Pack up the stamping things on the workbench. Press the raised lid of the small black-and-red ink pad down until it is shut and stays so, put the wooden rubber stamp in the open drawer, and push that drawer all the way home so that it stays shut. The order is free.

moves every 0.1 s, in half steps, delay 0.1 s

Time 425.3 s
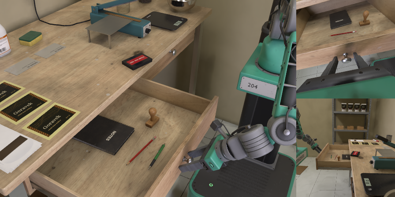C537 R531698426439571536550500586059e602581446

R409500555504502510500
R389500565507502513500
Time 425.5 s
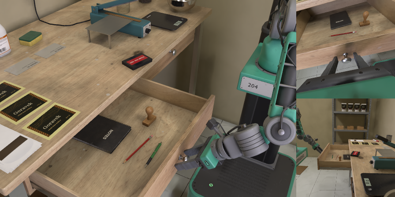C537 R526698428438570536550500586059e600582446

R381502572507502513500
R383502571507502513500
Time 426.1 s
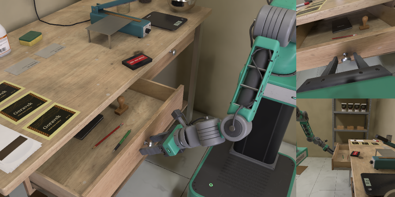C537 R496699446431560540550500586059e585588450

R387500569507502513500
R387500569507502513500
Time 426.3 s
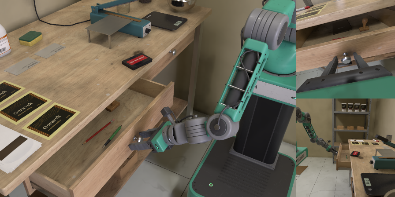C537 R486699451429557542550499586059e580591452

R388500571505502512500
R390500569504502510500
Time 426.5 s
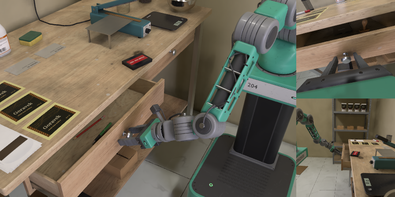C537 R476699457427553543550499586059e575595455

R391500568
R399500564
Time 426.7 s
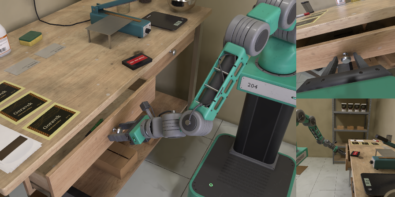C537 R467699463426551543550499586059e570599458

R414500555
R432500547
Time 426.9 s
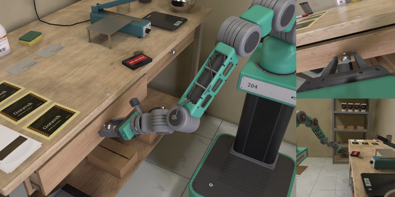C537 R458699468426551544550499586059e565601461

R448500538
R456500532500502503500
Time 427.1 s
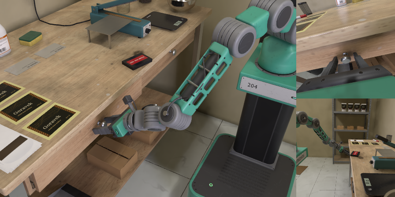C537 R453699471426551543550499586060e562603464

R465500527
R471500524
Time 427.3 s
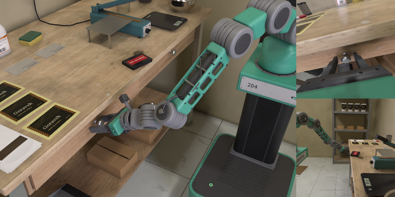C537 R450699472426551544550499586060e561605465

R474500522
R475500520
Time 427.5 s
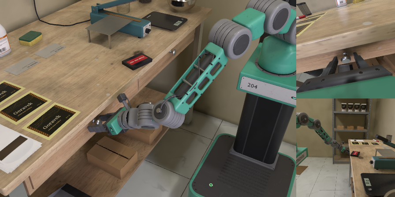C537 R449699473425550544550499586060e560606466

R475500520
R475500520
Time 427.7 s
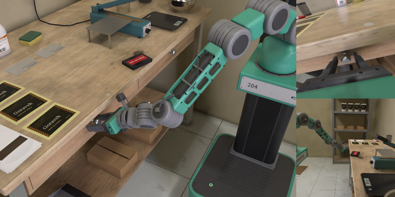C537 R448699474425550544550499586060e560606466

R474500522
R471500524
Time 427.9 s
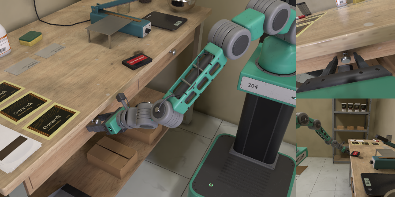C537 R448699474426551544550499586060e560606466

R469500526
hold
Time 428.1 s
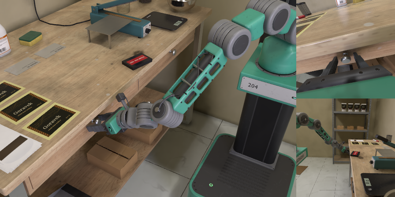C537 R448699474426551544550499586060e560606466

hold
R487498512
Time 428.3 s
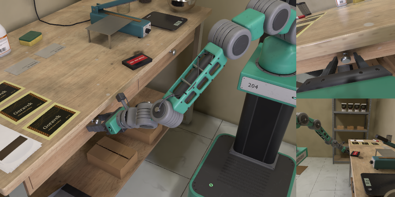C537 R448699474426551544550499586060e560606466

R510498499
R540494479
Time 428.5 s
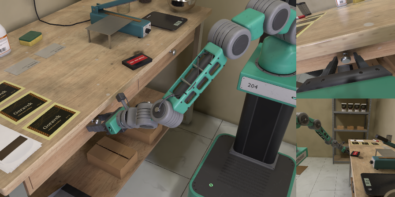C537 R448699474426551544550500586060e560606466

R571490459
R584476441
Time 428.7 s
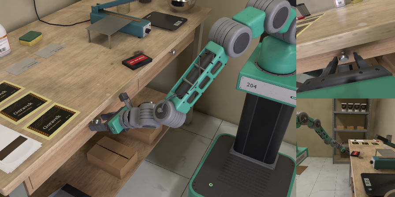C537 R452698473426550544551500586060e561604466

R581466444
R564464454
